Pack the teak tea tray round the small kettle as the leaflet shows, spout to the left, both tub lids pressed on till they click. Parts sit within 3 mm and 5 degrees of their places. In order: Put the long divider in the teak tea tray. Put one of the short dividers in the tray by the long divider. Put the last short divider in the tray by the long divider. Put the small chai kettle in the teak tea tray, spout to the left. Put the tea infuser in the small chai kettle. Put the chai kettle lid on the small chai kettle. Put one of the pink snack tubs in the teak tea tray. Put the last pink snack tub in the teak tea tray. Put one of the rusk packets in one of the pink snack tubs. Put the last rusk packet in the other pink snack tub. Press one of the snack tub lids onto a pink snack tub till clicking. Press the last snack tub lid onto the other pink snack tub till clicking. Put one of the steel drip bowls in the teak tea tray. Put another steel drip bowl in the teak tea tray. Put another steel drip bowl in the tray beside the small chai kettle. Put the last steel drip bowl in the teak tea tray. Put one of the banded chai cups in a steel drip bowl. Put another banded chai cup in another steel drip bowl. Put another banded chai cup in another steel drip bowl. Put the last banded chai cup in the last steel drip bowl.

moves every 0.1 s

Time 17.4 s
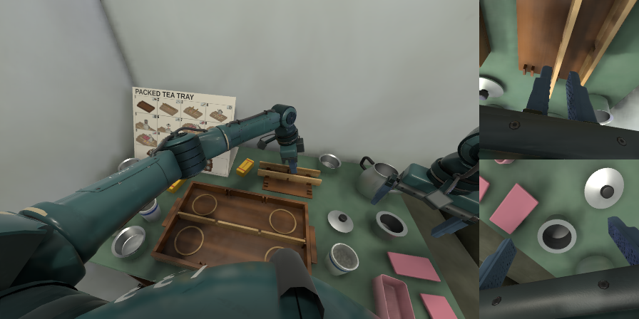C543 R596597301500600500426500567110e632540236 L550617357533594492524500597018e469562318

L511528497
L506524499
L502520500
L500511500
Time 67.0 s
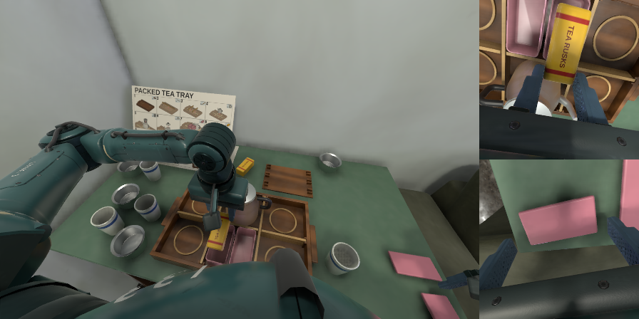C543 R611619256500600499510501599109e625544186 L489599303500600502403500524036e416557318

hold
hold
Re501494503 L500515498
L499530496
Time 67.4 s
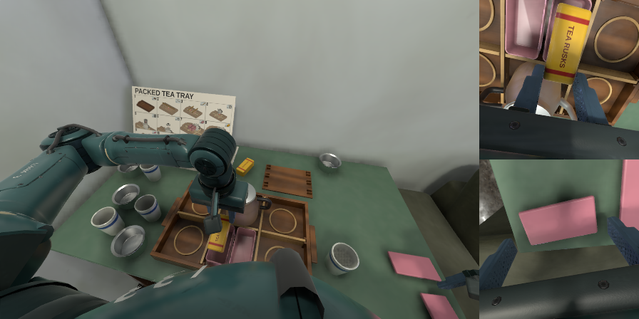C543 R611620256500600499511501599109e625544186 L489604303500600502403500524036e416559318

L499536496
L500533498
L500524502
L500516503
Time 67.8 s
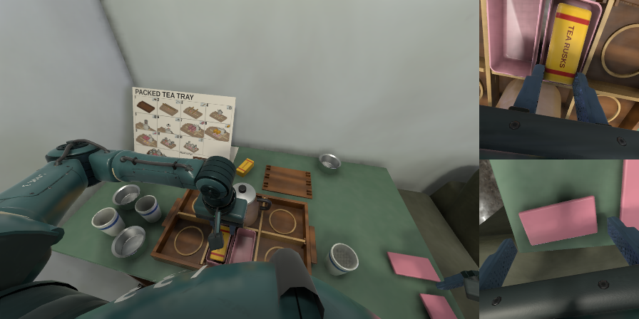C543 R611621256500600499511501599109e625544186 L489616302500600502403499524036e415566315

L500510503
L501507502
hold
L500501500500500500506
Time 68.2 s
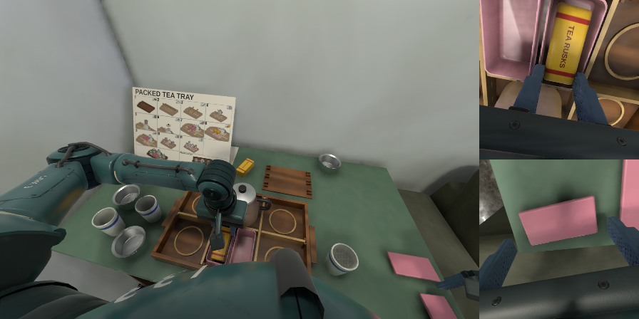C543 R611621256500600499511501599109e625544186 L489619303500600502403500524036e415567314

hold
hold
hold
hold
hold
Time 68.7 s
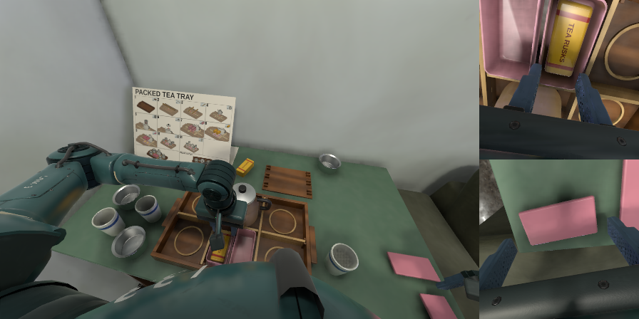C543 R611621256500600499511501599109e625544186 L489619303500600502403500524042e415567314

L500491500
L500482502500503500500
L502473510499517500500
L503468518497532501510
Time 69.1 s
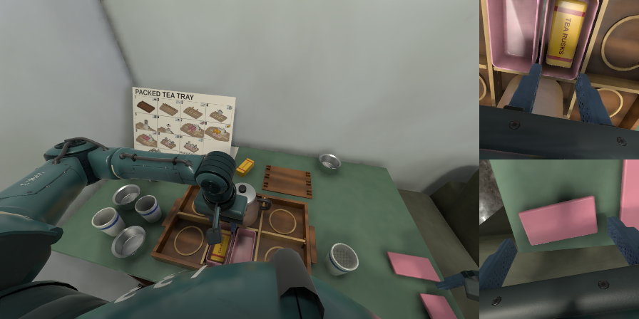C543 R611621256500600499511501599109e625544186 L489612304500600501406500533042e415563316

L503464523497540502500
L503466524498543502500
L503475525498544502500
L503485525498544503500
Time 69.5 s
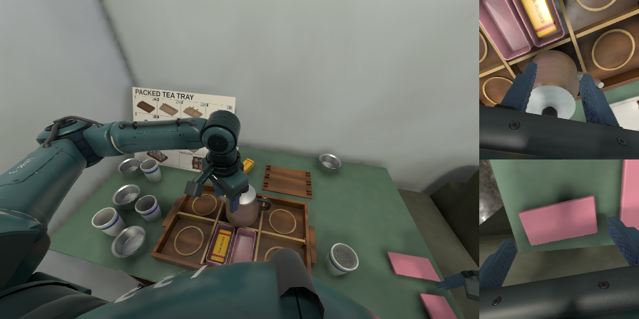C543 R611621256500600499511501599109e625544186 L490600313498600498434500575052e417554319

L503493525499543503500e511486506
L503497525500543503500
L503498526500544503500
L503499526500544503500
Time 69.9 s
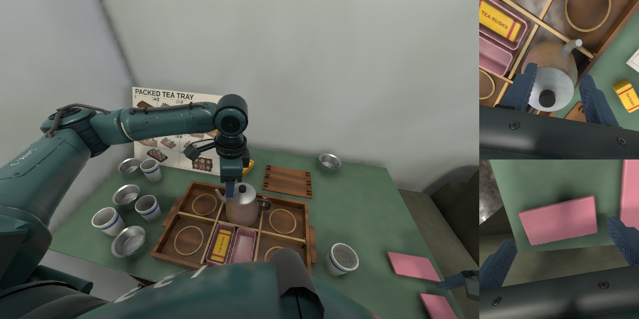C543 R611620256500600499511501599109e625544186 L492597325492600500498500600052e421550321

L503500527501543503500
L503502526502543503500
L504505526502544503500
L504509527503544503500
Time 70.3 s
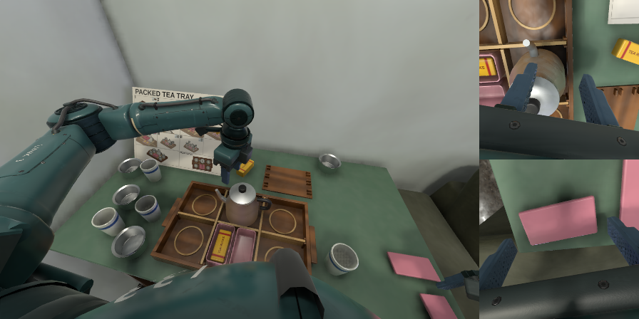C543 R611620256500600499511501599109e625544186 L493598336490599507557500582052e424548322

L504513527503543503500e503497501
L505515527503543502500
L505516527503544501500
L505517526503544501500
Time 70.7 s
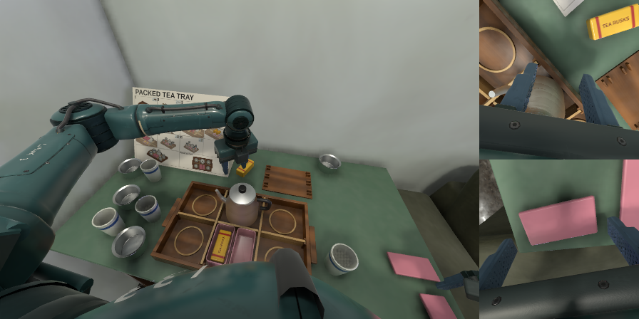C543 R611621256500600499511501599109e625544186 L495603346493599515591500541052e425548323

L505517527504543500500
L506516526504543500500
L505516525504542500500
L506515523503540499500e498503499
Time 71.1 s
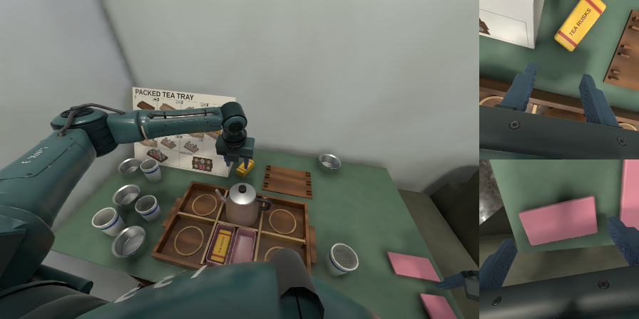C543 R611621256500600499511501599109e625544186 L497610357504598520598500480052e424551322

L504512518503531499500e497500499
L503507512502522499500e500501500
L502503506501511499500
hold
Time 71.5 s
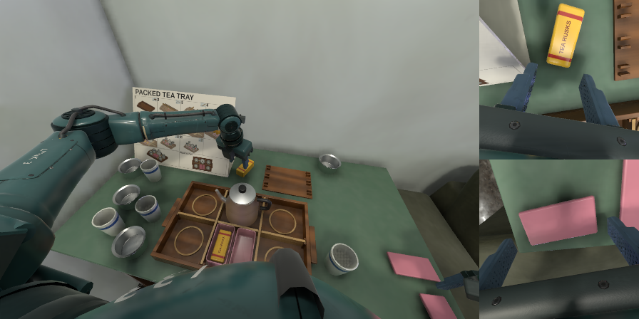C543 R611621256500600499511501599109e625544186 L499615364514597520582500443052e423551322

hold
L500500500500500500500
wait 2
L502514503500501500496
L504527506500502500500
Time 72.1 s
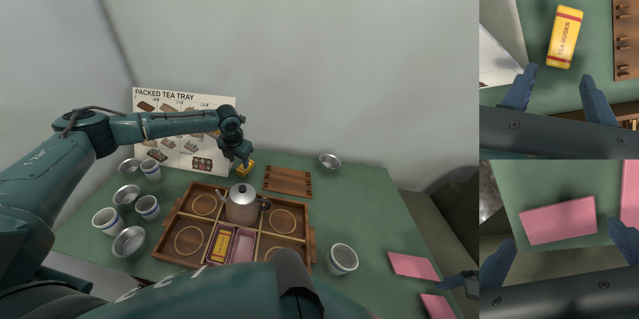C543 R611621256500600499511501599109e625544186 L499616364514597520581500442051e424552322

L504531505
L502523503
L500513500
hold
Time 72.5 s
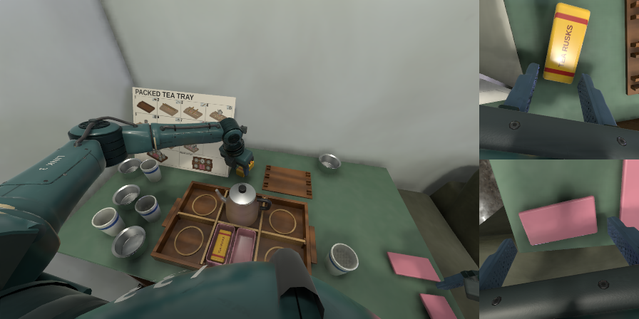C543 R611621256500600499511501599109e625544186 L500626366514597519581500441048e427557322

L500500500
hold
L500500500500500500485
hold
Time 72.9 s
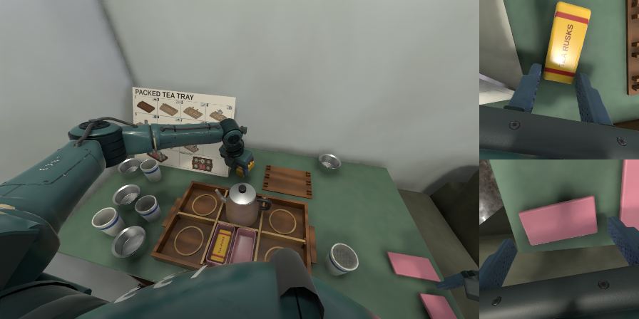C543 R611621256500600499511501599109e625544186 L500627365514597519581500441038e427557322

hold
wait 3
L500491500
L500480498
L500464488500498501500
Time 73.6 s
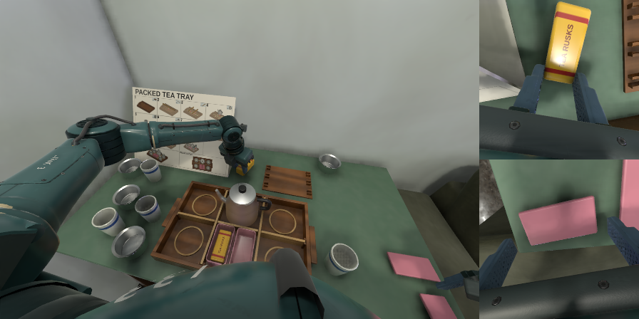C543 R611621256500600499511501599109e625544186 L500624365514597519581500441036e426555322

L500454476498497502500
L500450465497495502500
L500452458497494502500e490475500
L499453455496494502500
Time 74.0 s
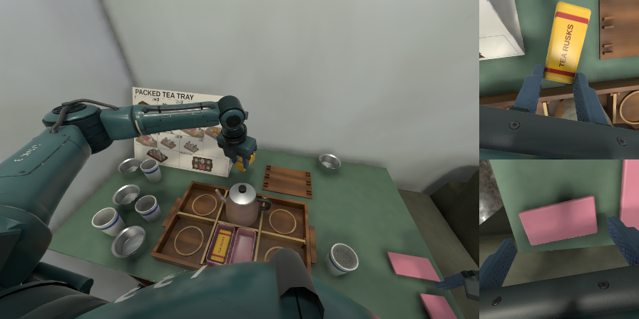C543 R611621256500600499511501599109e625544186 L500604352511598518584500446036e422546322

L499454454496494502500
L499456452495494502500
L499460449495493503500
L500469443495492503500
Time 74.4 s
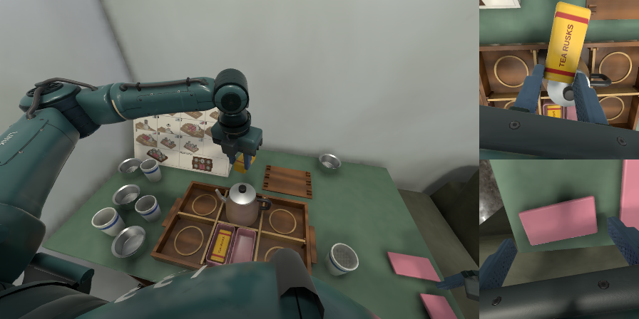C543 R611620256500600499511501599109e625544186 L499585333506599513589500454036e421538322

L500478438494492503500e509483502
L500486435494491502500
L499493435494491502500
L500511439494492502500
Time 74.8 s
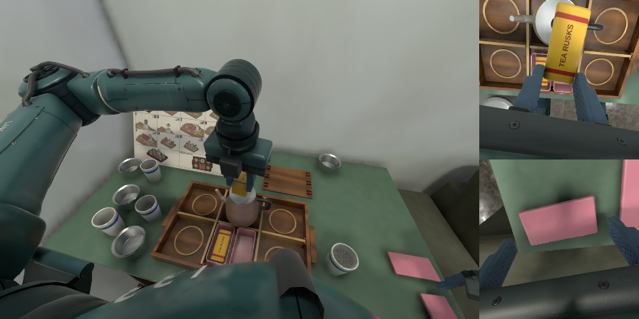C543 R611620256500600499511501599109e625544186 L499578307502600507594500465036e426532323

L500528446494493502500
L500541455495494502500
L500545464496495501500
L500538473497496500500
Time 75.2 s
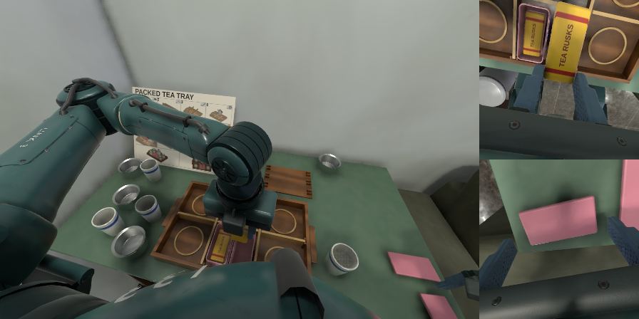C543 R611620256500600499511501599109e625544186 L499593288499600500597501474036e434540325

L500526482498497500500
L500513491
hold
hold
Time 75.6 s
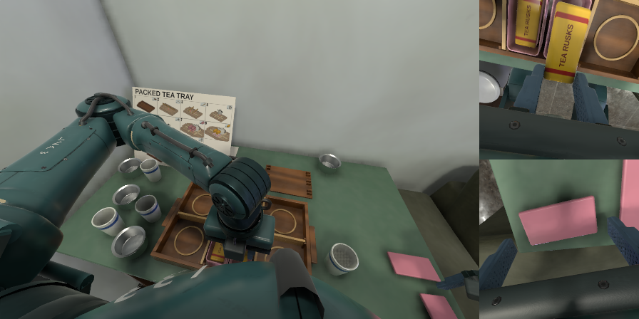C543 R611620256500600499511501599109e625544186 L499600283499600499597500476036e436545325

hold
hold
L501515503
L501530505
L500536503
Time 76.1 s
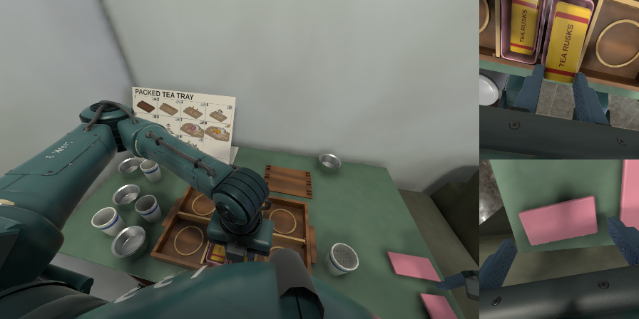C543 R611620256500600499511501599109e625544186 L499606284499600498597500476036e436549325

R500502500 L500532501
R500513500 L500524498
R501525500 L499516497
R501526500 L500510497
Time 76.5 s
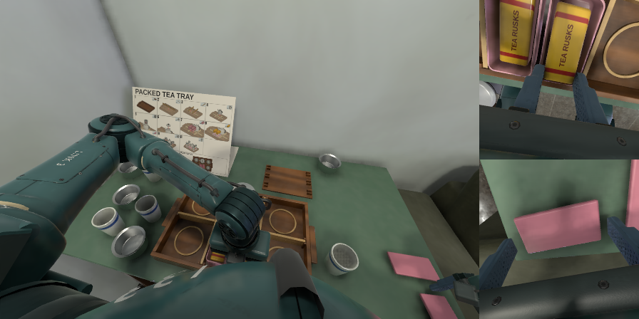C543 R611627256500600499511501599109e626543189 L499617283499600498597500476036e435555324

R500521500 L500507499
R500511500 L500504499
R500504500
hold
hold
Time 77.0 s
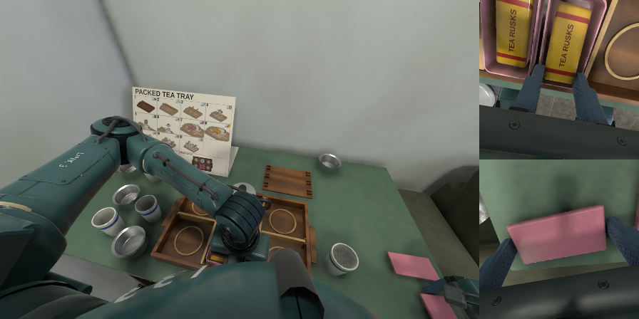C543 R611631256500600499511501599109e628543192 L499619283500600499597500476036e436556323

R500500500500500500484 L500500500500500500506
hold
hold
hold
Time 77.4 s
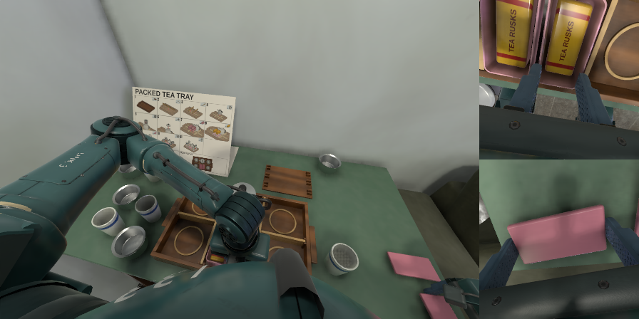C543 R611631256500600499511501599101e628543192 L499619283500600499597500476042e436556323

hold
hold
R500491500 L500491500
R497481502 L496484502500499500500
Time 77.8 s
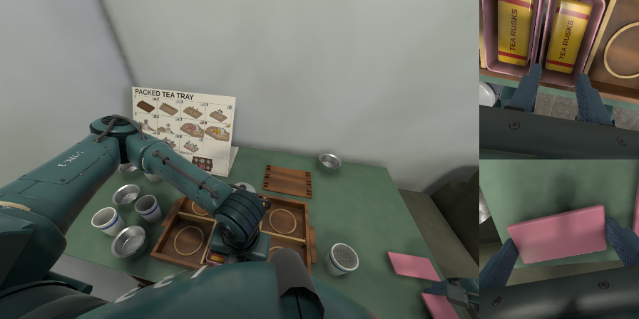C543 R611629256500600499511501599101e627543191 L499616283500600499597500476042e436555323

R484471511500501500500 L480485515500492500500e469484498
R470467522 L463491531500484500540
R460467533500501500500 L453494539500480500540
R457470538500501500500 L450495540500479500540
